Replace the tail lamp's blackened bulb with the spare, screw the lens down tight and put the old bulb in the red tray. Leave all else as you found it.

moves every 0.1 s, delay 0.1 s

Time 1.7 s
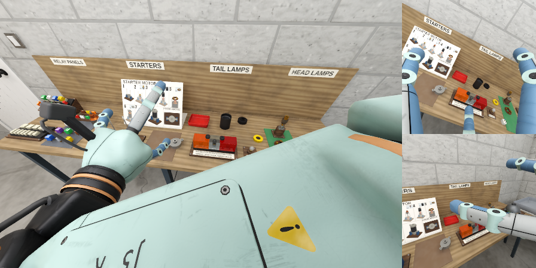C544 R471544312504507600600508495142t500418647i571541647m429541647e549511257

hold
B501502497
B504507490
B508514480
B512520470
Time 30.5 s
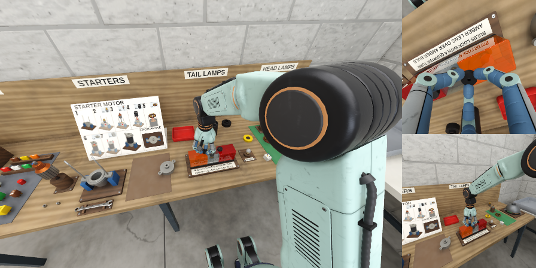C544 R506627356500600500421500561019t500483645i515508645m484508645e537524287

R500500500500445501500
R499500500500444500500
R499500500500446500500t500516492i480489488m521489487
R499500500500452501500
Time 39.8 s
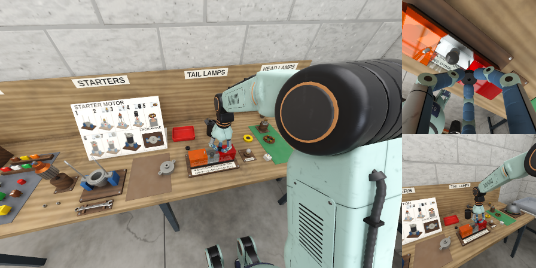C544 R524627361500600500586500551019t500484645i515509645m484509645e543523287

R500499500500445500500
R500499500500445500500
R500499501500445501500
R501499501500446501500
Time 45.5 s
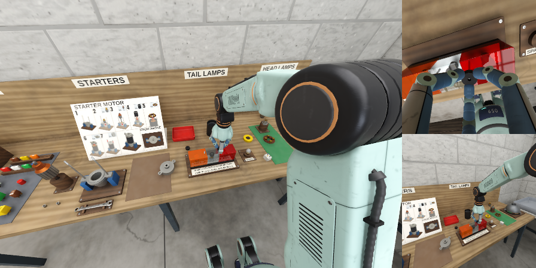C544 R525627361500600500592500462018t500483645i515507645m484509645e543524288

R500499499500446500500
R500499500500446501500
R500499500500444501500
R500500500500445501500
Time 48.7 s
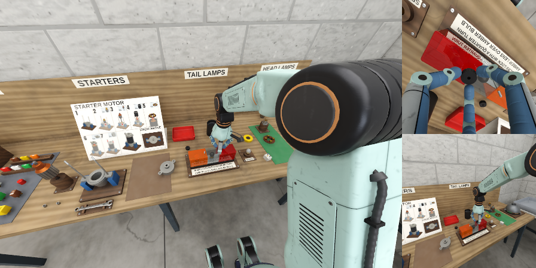C544 R524627361500600500401500486031t500477646i521511646m480512646e543523287

R500500500500555499500
R500500500500554499500
R500500500500554500500
R500500500500555500500m499500500
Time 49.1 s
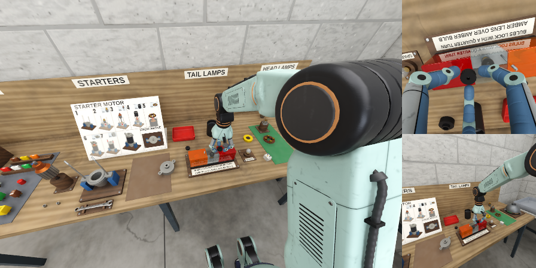C544 R524627361500600500422500563034t500475646i522513647m479512647e543523287

R500500500500556500500
R500500500500556500500
R501500500500555500500
R500500500500555500500
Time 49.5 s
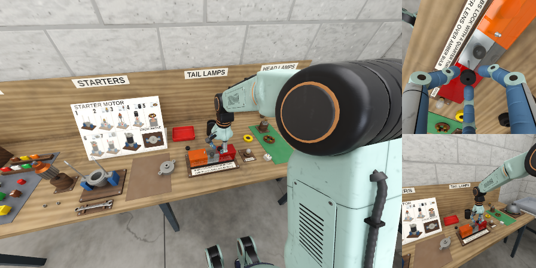C544 R524627361500600500494500600034t500475646i522513647m478512647e543523287

R500500500500555499500
R500500500500555499500
R500500500500555500500
R500500500500555500500
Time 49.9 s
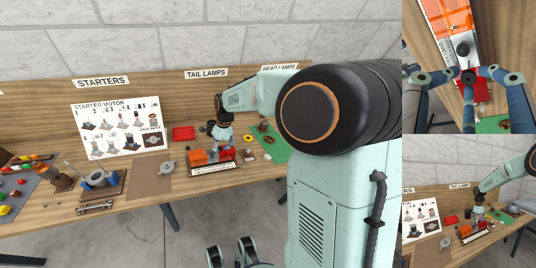C544 R525627361500600500570500571034t500475646i522513647m478512647e543523287

R500500500500554500500
R500500500500555499500
R500500500500556499500t500504501i495497500m504498500
R500500500500554500500
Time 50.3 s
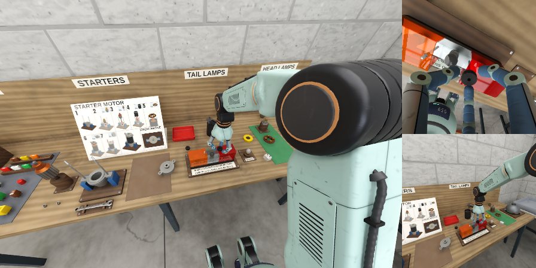C544 R525627361500600500600500497034t500475646i522513647m478512647e542523287

R500500500500553500500t500504500i495497500m504498500
R500500500500544499500t500501499i498499499m501500499
R500500500500531499500t500506498i492496497m507496497
R500500500500516500500t500512495i485491492m515491493
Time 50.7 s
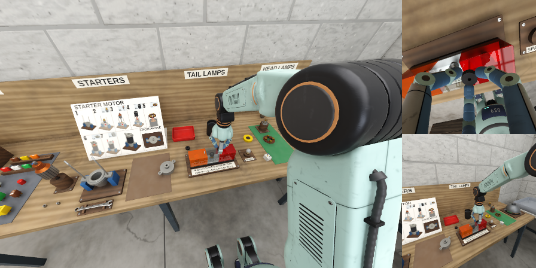C544 R525627361500600500573500432025t500479646i517510647m482511646e542523287

R500500500500505500500t500518492i477487486m522487487
Rt500511494i483491490m516491491
Rt500511495m515492492
R500500500500498500500t500510495
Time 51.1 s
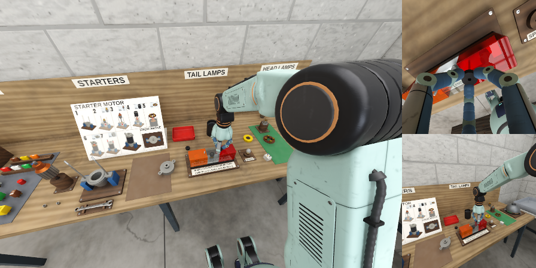C544 R525627361500600500567500426019t500483645i516508646m484509645e543524287

R500500500500489500500i483492491
R500500500500476500500
R500500500500462501500
R500500500500451501500
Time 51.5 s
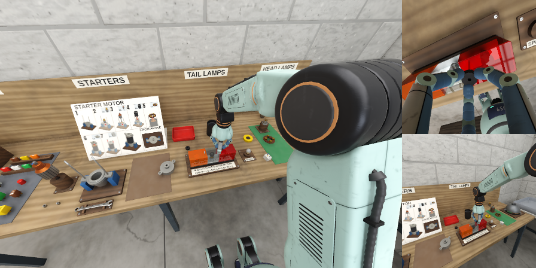C544 R525627361500600500583500445019t500483645i515509646m484508645e543523287

R500500500500446500500t500511495i483490490m517493491
R500500500500445500500t500513493i481489488m520492489
R500500500500444501500t500515492i479487486m522491487
R500500500500444501500t500516492i478487486m523491487
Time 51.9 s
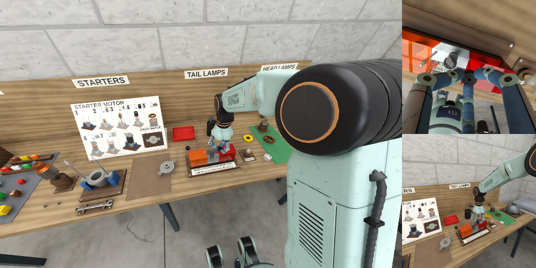C544 R525627361500600500598500522019t500483645i515509646m484508645e543523287

R500500501500445501500
R500500501500445500500
R500500501500445500500
R500500501500446501500
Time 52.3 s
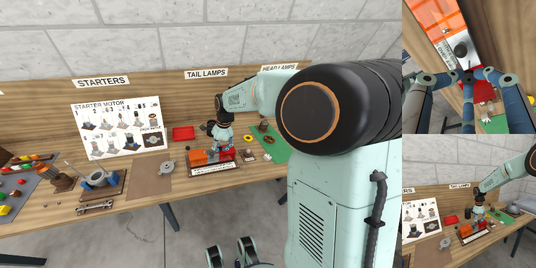C544 R525627361500600500549500587019t500483645i515508646m484508645e542523287

R500500501500445501500
R500500501500445500500
R499500501500444500500
R499500501500445501500
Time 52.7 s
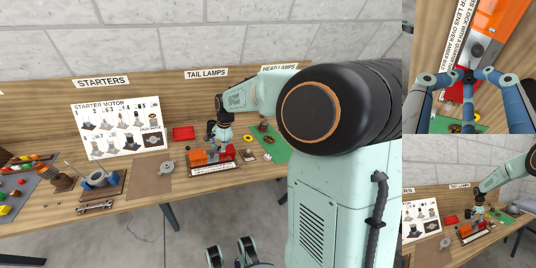C544 R525627361500600500469500595019t500483645i515508646m484508645e543523287

R499500501500445501500i479487486m523493487
R499500501500445500500
R499500501500445500500
R499500501500446500500
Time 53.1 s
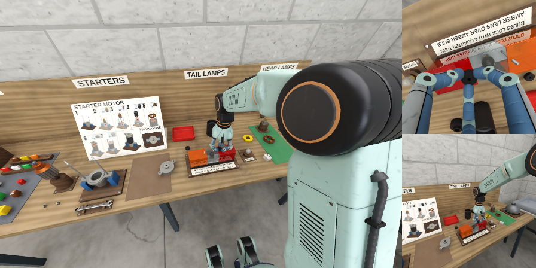C544 R525627361500600500409500542019t500483645i516507646m485508645e542523287

R499500501500444501500
R499500500500445501500
R499500500500445500500
R499500500500444500500
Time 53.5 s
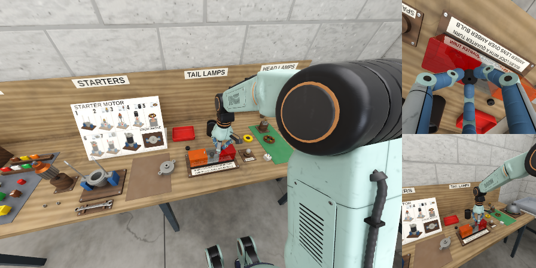C544 R525627361500600500408500460019t500483645i516507646m485509645e542523287

R499500500500445501500i477489486
R499500500500448501500t500512494i482491490m516493492
R499500500500456500500t500504498i493497497m506498497
R499500500500470500500t500499500i501500500m499500500
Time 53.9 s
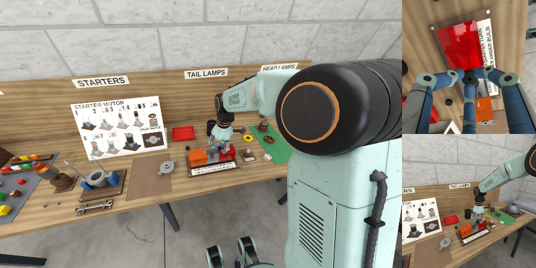C544 R525627361500600500464500407019t500483645i516508646m485509645e542523287

R500500500500494500500t500497500i502501500m497501500
R500500500500518500500t500495500i503502500m496502500
R500500500500538500500
R500500500500550500500t500498500m499501500
